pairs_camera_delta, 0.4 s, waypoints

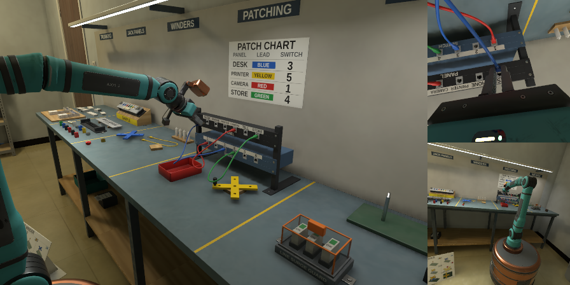R -66 -87 1112, 51 45 73, -74 -21 64, 12. Base. Camera 1284, 0 -95 -31

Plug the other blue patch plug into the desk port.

position x=+8 y=-2 z=+5 rotation rx=+1.5 ry=-1.5 rz=-2.0 grip=-11 | base forward=+0 left=+0 turn_left=+0.0
